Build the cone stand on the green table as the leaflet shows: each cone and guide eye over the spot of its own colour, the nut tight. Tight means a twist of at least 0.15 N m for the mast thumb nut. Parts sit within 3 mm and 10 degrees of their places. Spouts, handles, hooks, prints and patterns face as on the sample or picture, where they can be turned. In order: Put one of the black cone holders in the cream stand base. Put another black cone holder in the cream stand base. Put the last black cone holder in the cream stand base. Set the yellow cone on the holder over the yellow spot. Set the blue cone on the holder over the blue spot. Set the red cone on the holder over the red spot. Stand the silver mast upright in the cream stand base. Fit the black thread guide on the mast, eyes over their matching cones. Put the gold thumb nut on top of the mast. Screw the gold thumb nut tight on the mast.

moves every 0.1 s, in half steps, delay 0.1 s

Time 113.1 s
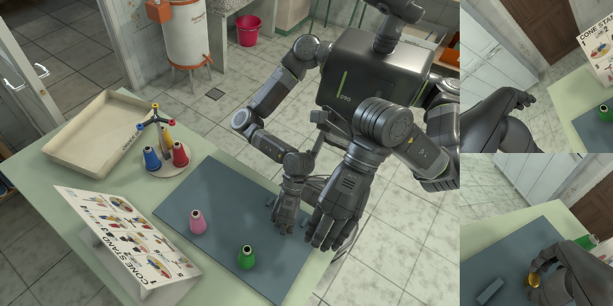C551 R543726354500600500467500406017t515529624i524561626m506561626r490540565l479539558e514702443 L546642319500600500556500583096t515512623i521394624m504394625r487393622l472396602e620642348

R449420538t502518495i498489496m500492496r500500497e455460520
R435420547t503519494i497488496m499491496r500500497l500500498
R428428555t503521493i497487495r500500497l500500498
R424432557r500500497l500500498
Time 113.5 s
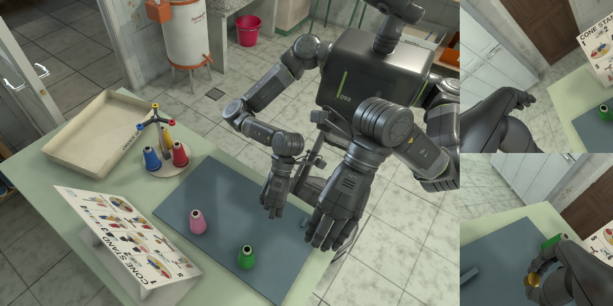C551 R532711361500600500467500406016t515530625i524561626m506561625r490540561l479540555e506695447 L546642319500600500556500583096t515512623i521394624m504394625r487393622l472396602e620642348

R420436559r500500497l500501498
R420438559l500501498
R420442559
R420442559r500501498l500501498
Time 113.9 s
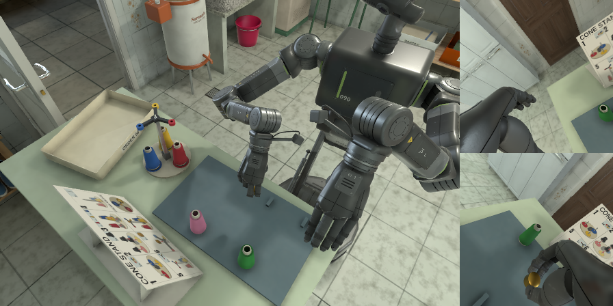C551 R518700371500600500467500406016t514530625i524561626m506561625r490540558l479540553e497688458 L545642319500600500556500583096t515512623i521394624m504394625r487393622l472396602e620642348

R419444560
R416446561
R416448561r499502499
R419450560
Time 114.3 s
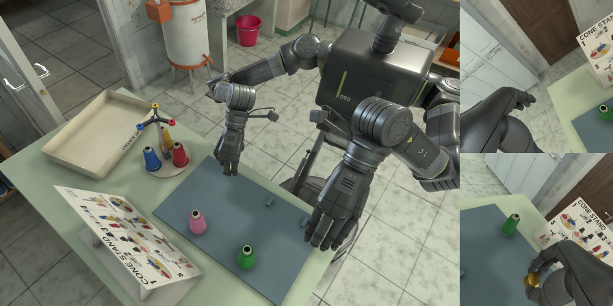C551 R501689383500600500467500406016t514530625i524561626m506561625r491541556l478541551e491682471 L545642319500600500556500583096t515512623i521394624m504394625r487393622l472396602e620642348

R418450562
R419452560
R416452561
R415454563
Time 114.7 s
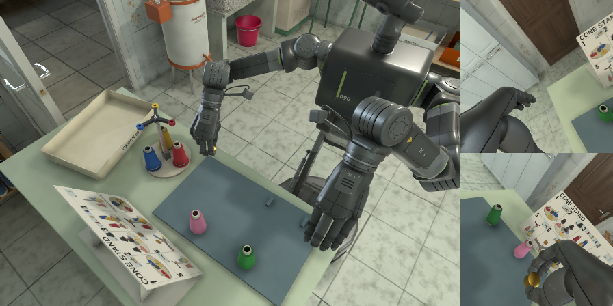C551 R481679397500600500467500406016t514530625i524561626m506561625r490542556l478541551e488675483 L545642319500600500556500583096t515512623i521394624m504394625r487393622l472396602e620642348

R415456563502500501500
R415458563
R415460563
R413464566
